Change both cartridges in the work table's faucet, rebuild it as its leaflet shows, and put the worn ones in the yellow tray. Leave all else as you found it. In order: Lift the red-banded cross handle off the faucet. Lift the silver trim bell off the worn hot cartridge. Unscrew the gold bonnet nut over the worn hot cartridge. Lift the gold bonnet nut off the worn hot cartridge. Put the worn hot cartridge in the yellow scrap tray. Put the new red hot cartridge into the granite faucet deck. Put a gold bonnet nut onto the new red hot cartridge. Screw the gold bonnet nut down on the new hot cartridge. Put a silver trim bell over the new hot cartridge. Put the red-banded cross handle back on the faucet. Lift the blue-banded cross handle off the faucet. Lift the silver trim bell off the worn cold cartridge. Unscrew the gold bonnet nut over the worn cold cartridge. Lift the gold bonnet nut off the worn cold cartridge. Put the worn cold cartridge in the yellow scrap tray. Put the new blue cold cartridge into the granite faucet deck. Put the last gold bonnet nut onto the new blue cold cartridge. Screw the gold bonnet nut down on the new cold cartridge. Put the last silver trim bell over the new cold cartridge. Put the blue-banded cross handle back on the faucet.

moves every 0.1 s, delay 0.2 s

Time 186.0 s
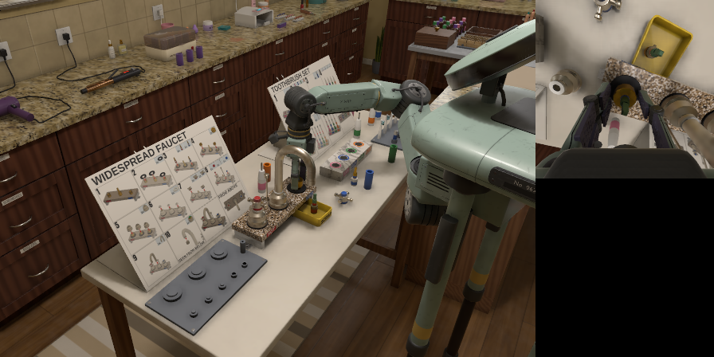C532 R521678539500600500465500406044e605629570

R500500500500552500500e499503501
R500500500500550500500e498501500
R500500500500532500500
hold
hold
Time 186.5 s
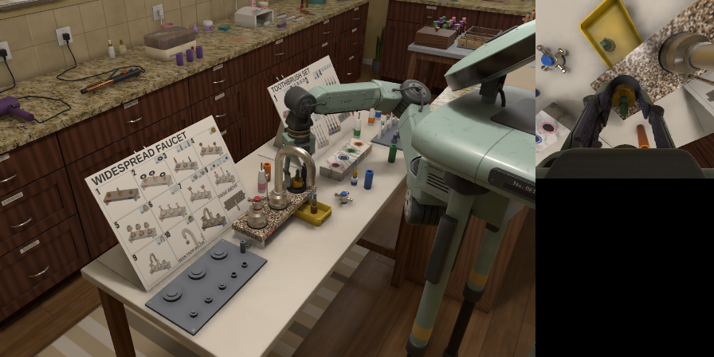C532 R521678539500600500403500476044e605629570

hold
R500500500500500500480
hold
hold
hold
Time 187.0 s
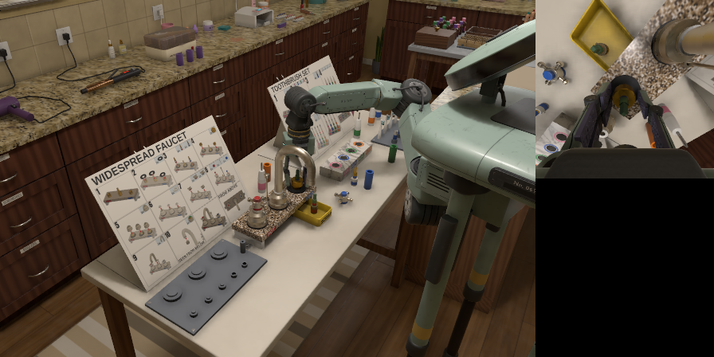C532 R521678539500600500401500486040e606628570

hold
hold
R499500500500490500500
R499500500500470500500
R499500500500454500500
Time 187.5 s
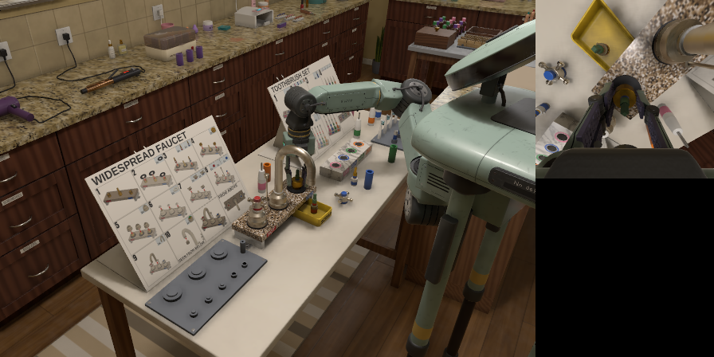C532 R522678539500600500402500480034e605629570

R499500500500448500500
R499500500500448500500e496511504
R499500500500448500500
R500500500500448500500e500500500
R500500500500448500500e500500500
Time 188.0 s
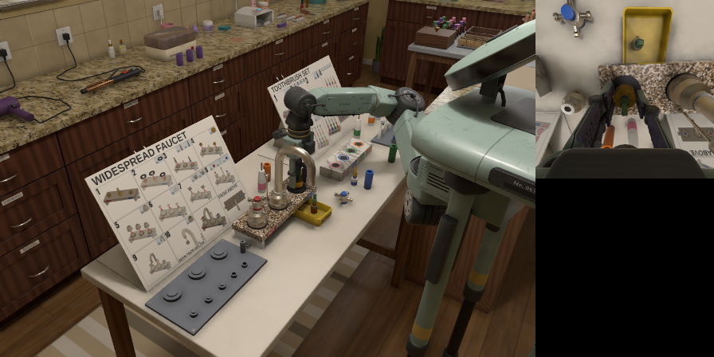C532 R521678539500600500457500409034e602637573

R500500500500448500500e501499500
R500500501500449500500e499503501
R500500501500449500500e501500500
R500500501500448500500e501498499
R500500501500449500500e501497499
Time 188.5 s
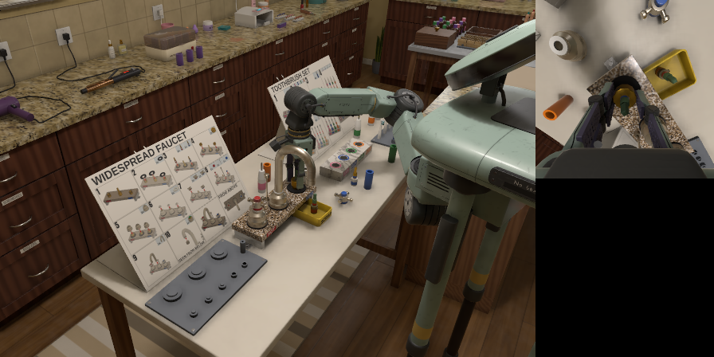C532 R521678538500600500552500415034e602637573

R499500501500449500500e500500500
R499500501500448500500e500499500
R499500501500448500500e498501500
R499500501500449500500e500500500
R499500502500448500500e499501500
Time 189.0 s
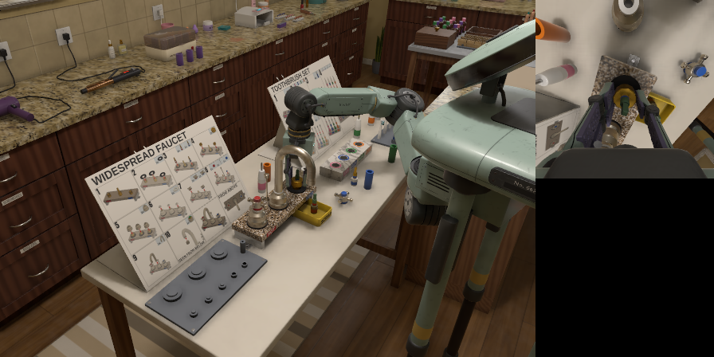C532 R522678538500600500600500495034e603637573

R499500502500448500500e500500500
R499500501500448500500e501496499
R499500501500448500500e499500500
R498500501500449500500e499500500
R498500501500449500500e499500500
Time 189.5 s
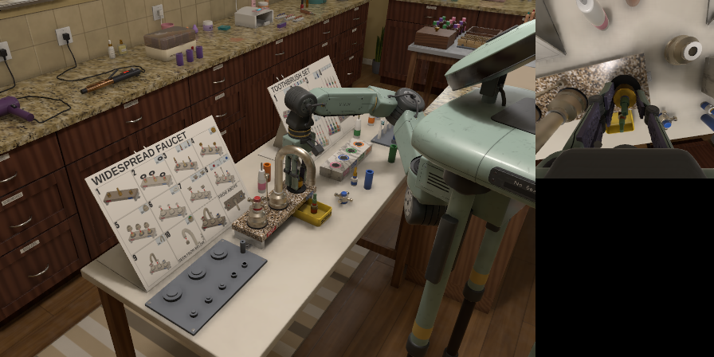C532 R522678538500600500567500575034e603637573

R498500501500447501500
R498500501500458501500
R498500501500478500500
hold
hold
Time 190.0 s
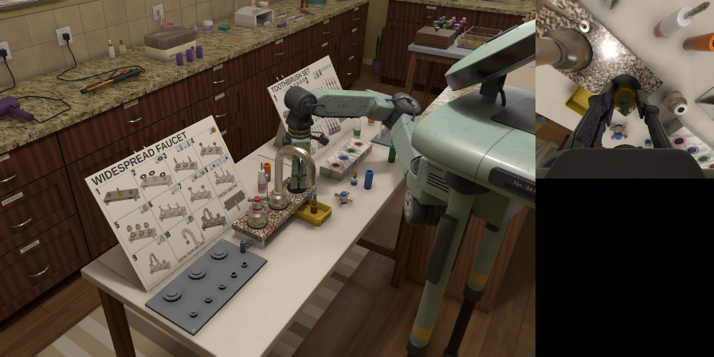C532 R522678538501600500486500599034e601641574

R500500500500500500500
hold
hold
hold
R499500500500500500510
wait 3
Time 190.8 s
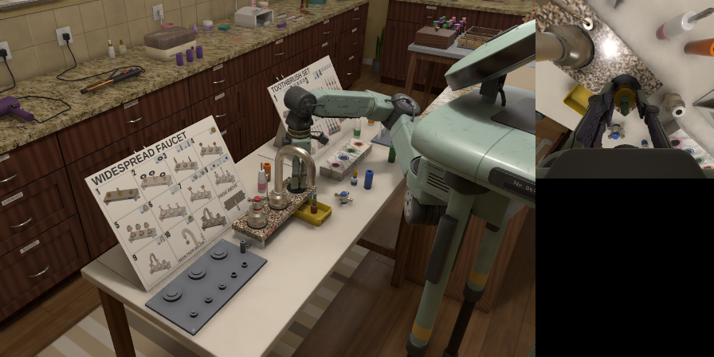C532 R522678538501600500485500599034e601641574

R501500500500501500500
R500500500500517501500
R499500500500538501500
R499500500500549500500
R500499500500552500500
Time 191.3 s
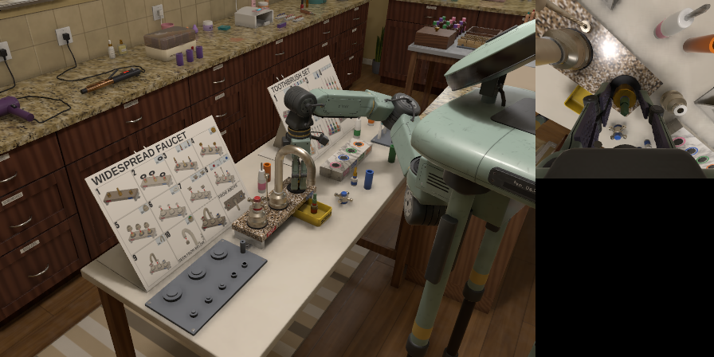C532 R522678539500600500496500600044e601640574

R500499501500553500500e509474490
R500500500500553500500e506484494
R500500500500552500500e503492497
R500500500499552500500e502498499
R500500500500552500500e502497499
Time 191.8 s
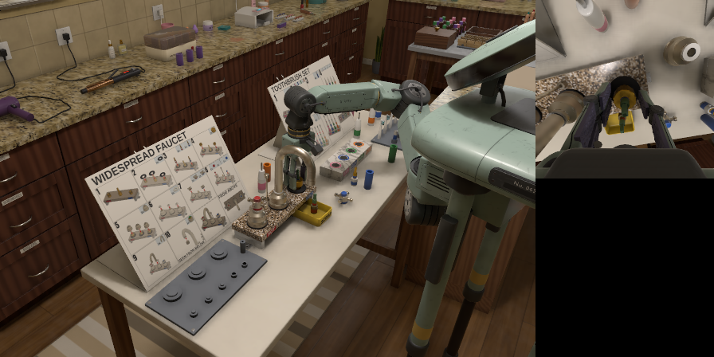C532 R521678539500600500581500559044e605629570

R500500500500552500500e500502501
R500500500500553500500e500502501
R500500500500554500500e500501500
R500500500500553500500e500502501
R500500500500553500500e501499500
